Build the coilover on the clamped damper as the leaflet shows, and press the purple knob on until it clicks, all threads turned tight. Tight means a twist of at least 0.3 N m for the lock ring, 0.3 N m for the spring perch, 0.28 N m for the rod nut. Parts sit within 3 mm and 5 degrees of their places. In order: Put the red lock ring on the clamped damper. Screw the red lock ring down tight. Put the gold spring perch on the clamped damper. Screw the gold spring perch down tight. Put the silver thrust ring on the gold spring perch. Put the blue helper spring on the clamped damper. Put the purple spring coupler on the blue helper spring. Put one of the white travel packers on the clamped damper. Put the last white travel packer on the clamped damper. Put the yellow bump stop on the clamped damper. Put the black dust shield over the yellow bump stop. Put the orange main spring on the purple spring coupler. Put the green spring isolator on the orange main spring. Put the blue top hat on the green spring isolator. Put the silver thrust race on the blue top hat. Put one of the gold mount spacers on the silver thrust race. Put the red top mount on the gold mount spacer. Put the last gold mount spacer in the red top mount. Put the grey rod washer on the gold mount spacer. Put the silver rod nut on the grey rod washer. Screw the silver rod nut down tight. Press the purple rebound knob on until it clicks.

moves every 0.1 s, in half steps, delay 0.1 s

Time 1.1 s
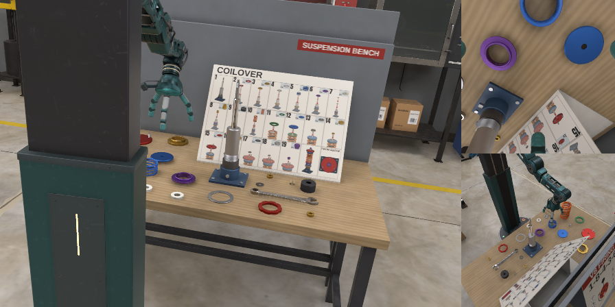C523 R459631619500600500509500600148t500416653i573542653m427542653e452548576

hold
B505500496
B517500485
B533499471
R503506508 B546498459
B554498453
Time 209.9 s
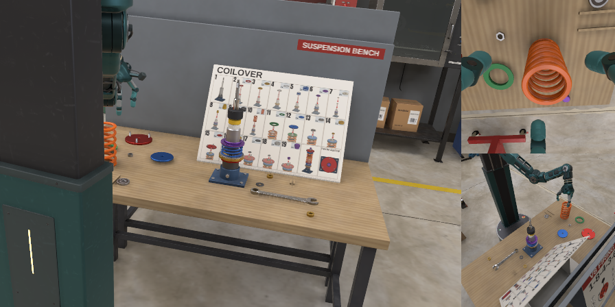C523 R411624623500600501431501428103t500440653i552530652m449530653e419591551

R448512501498492500500
R476504500
R494500499
hold
hold
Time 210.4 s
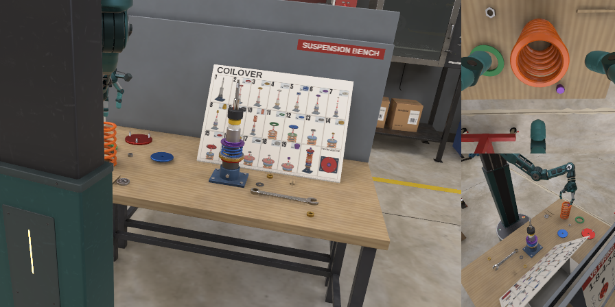C523 R401626623500600500434500425103t500440653i552530652m449530653e413588551

R500512500
R500528500
R500546498500498500500
R500558498
R500560498
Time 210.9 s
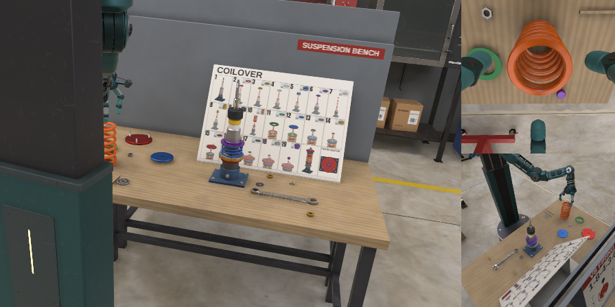C523 R401633623500600500435500424103t500440653i552530652m449530653e413590550

R500552498
R500536500
R500522500
hold
hold
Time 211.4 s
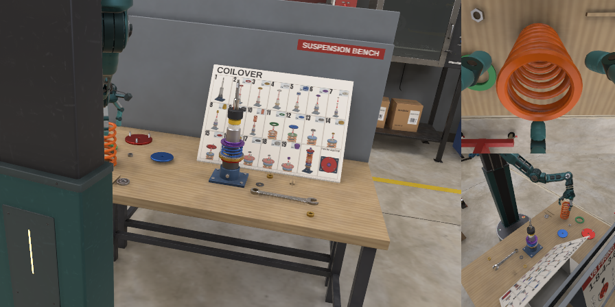C523 R401644623500600500435500424103t500440653i552530652m449530653e414592548

hold
R500500500
Rt500504500i498499500m502499500
R500502500t500510500i493496500m507496500
R500502500t500512500i490494500m510494500
Ri490494500m510494500
Rt500508500i490494500m510494500
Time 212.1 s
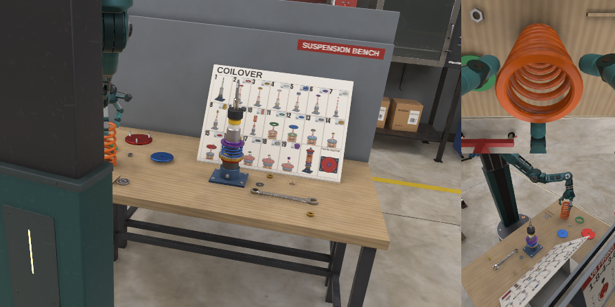C523 R401644623500600500435500424089t500449653i546527652m454527653e414592548

Ri499500500m506497500
Rt500508498i489494498m511494498
Rt500516496i478487495m521488494
Rt500522494i469482491m529483490
hold
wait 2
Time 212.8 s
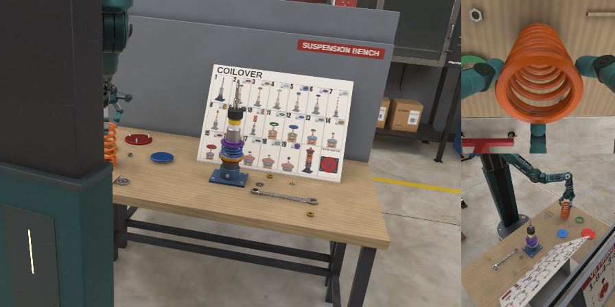C523 R401644623499600500435499424078t500455652i543525652m459524652e414592548

hold
hold
hold
R498496500
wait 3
R500494500
R500488500
R500472500m529485491
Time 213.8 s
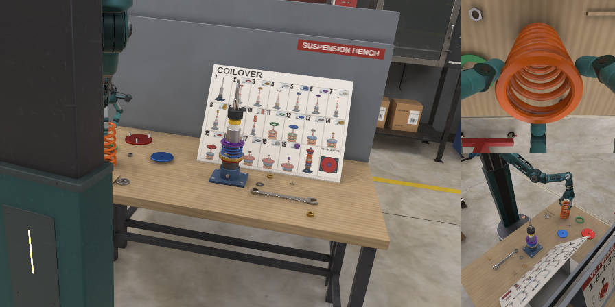C523 R401644623499600500435499424078t500455652i543525652m459524652e414592548

R500454500i470484491m529485491
R500438500i470484491m529485491
R500426498i470484491m529485491
R500436498i470484491m529485491
R500456498i470484491m529485491
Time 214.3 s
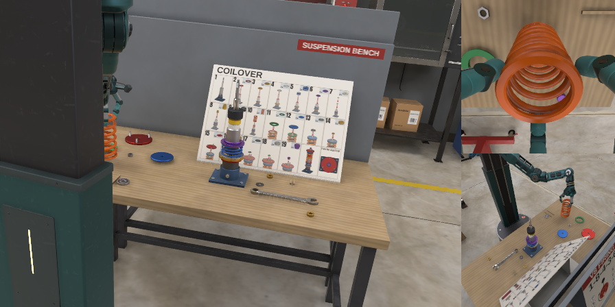C523 R401634623500600500435500424078t500455652i543525652m459524652e413591549

R502478498i470484491m529485491
Ri470484491m529485491
Ri470484491m529486491
Ri470484491m529486491
Ri470484491m529486491
Ri470484491m529486491
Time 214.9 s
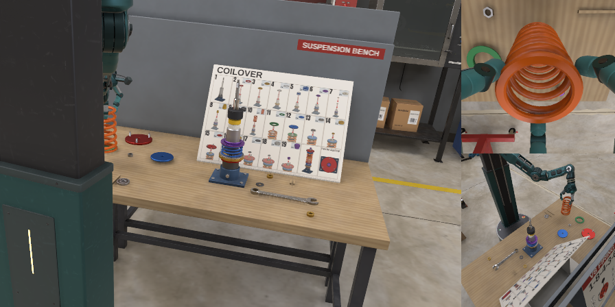C523 R401629623500600500435500424078t500455652i543525652m459524652e413589550

R506486501500502500500i470484491m529486491
R517476508500504500500i470484491m529486491
R537458517502508500500i470484491m529486491
R558442525502512500500i470484491m529486491
R576428529502514498500i470484491m529486491
R586422528500516498500i469484491m529486491
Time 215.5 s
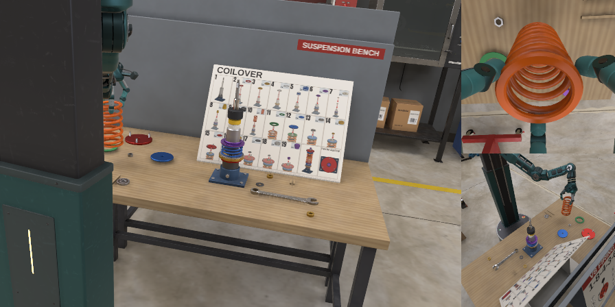C523 R408623627500600500431500428078t500455652i543525652m459524652e416586554

R590418526500516500500i469485491m530486491
R590416522500516500500i469485491m530486491
R591416516500516498500i469485491m530487491
R591416510502516498500i469485491m530487491
R592416504502518498500i469485491m530487491
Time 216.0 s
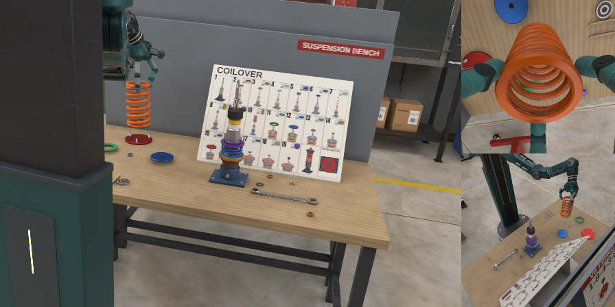C523 R432604634501600500421501439078t500455652i543525652m459524652e426573563

R593416498500518500500i469485491m530487491
R593416494500516500500i469485491m530487491
R591416490500516500500i469485491m530487491
R592416484502516500500i469485491m530487491
R590416478502516498500i469485491m530487491
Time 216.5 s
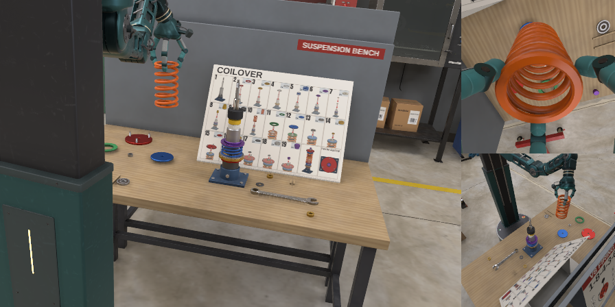C523 R457584634501600500412501452078t500455652i543525652m459524652e440560569

R589416472500516498500i469485491m530487491
R587416468500516500500i469485491m530487491
R586418464502516500500i469485491m530487491
R584416460502516500500i469485491m530488491
R580418455500516500500i469485491m530488491
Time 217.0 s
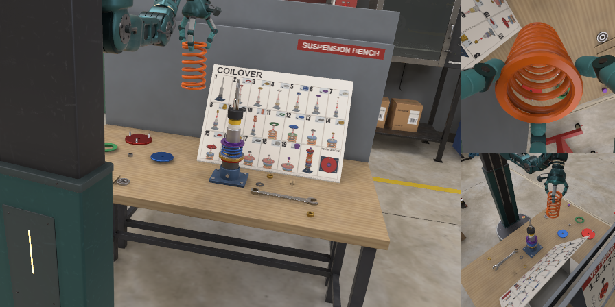C523 R481564628501600501406501465078t500455652i543525652m459524652e454547569

R581420451500516500500i469485491m530488491
R583430451500514500500i469485491m530488491
R591444454500514500500i469486491m530488491
R590466460500512502500i469486491m530488491
R583486469498508502500i469486491m530488491
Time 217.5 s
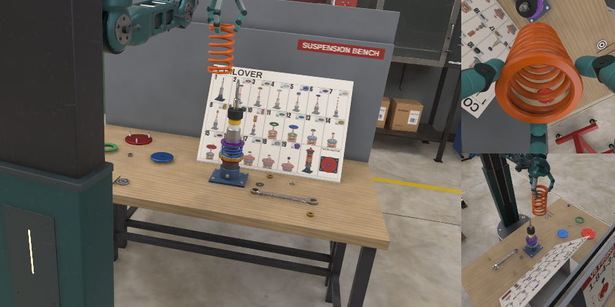C523 R503546616500600501402501479078t500455652i543525652m459524652e468533565

R560498479498506502500i469486491m530488491
R533502489i469486491m531488491
R512500495i469486491m531488491
Rt500519496i469486491m531488491
R496492496i469486491m531488491
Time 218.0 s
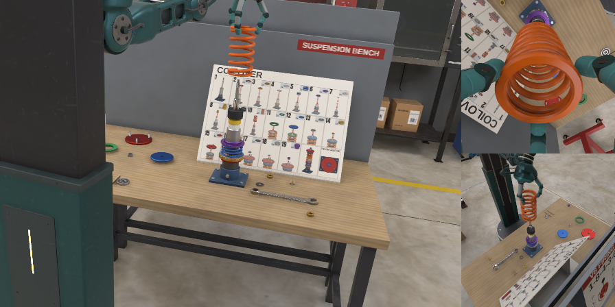C523 R518547612499600500401499484078t500455652i543525652m459524652e477528561

Ri469486491m531488491
Ri468486491m531488491
R498496496i468486491m531488491
R497504494i468486491m531489491
R495524493i468486491m531489491
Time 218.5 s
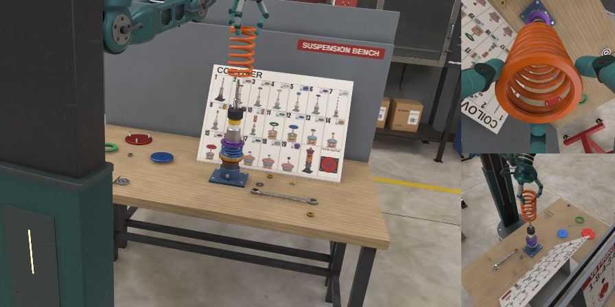C523 R518548612499600500401499484078t500455652i543525652m459524652e477529561

R497550494502500502500i468486491m531489491
R498574496i468486490m531489491
R498590496i468486490m531489491
R498592498i468486490m531489491
R498584498i468486490m531489491
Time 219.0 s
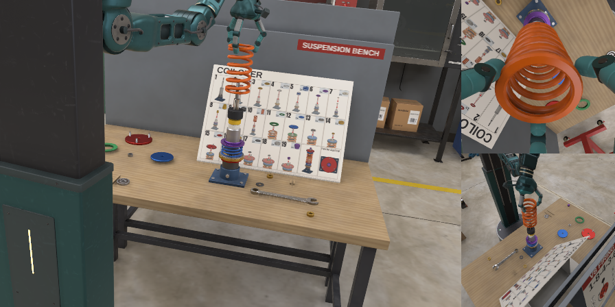C523 R518564611498600501401498484078t500455652i543525652m459524652e477547561

R496578498i468486491m531489491
R496578496i468486490m531489491
R498582496i468486490m531489491
R498586498i468486490m531489491
R498584498i468486490m531489491
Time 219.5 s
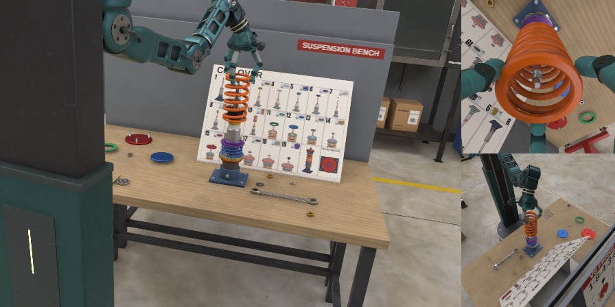C523 R517589611498600501401498484078t500455652i543525652m459524652e475566558

R498572498i468486490m531489491
R498548498i468486490m531489491
R498524498i468486490m531489491
R498504498i468486490m531489491
R498494496t500518496i468486490m531489491
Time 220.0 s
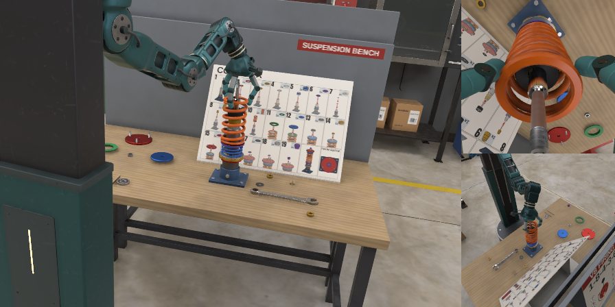C523 R517607612498600501401498484078t500455652i543525652m459524652e473576554

R498494496i468486490m531489491
Ri468486490m531489491
Ri468486490m531489491
R498500498t500509498i483493497m516494497
Rt500501500i500500501m500500501
Rt500499500i501500500m499500500
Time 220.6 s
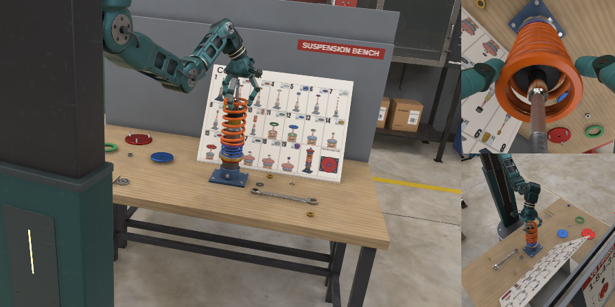C523 R517608611498600501401498484078t500455652i543525652m459524652e473576554

Rt500499500i501501500m499501500
Rt500499500i501501500m499501500
Rt500498500i502501500m498501500
Rt500490500i507504500m493504500
Rt500484500i509505500m490506500
Rt500489500i506504500m492504500
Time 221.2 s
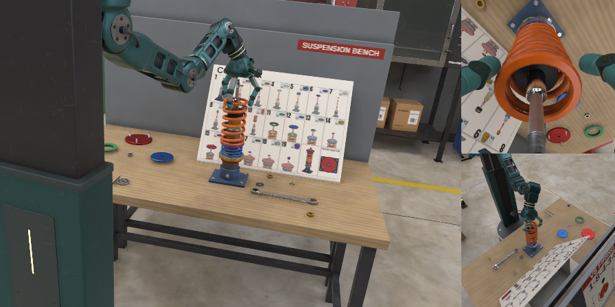C523 R517607611498600501401498484092t500447652i548528653m453527653e473576554

Rt500496500i502501500
hold
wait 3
R500486500
R500470500
R500448500
